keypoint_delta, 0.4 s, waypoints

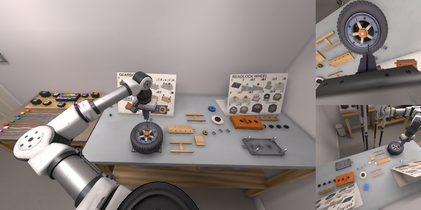R -62 459 413, 1 100 0, -97 1 24, 2. Base. Head 0 42. Camera 626, 0 67 74, 100 0 0

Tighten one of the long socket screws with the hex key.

R501496500495501505502501497 B500499500
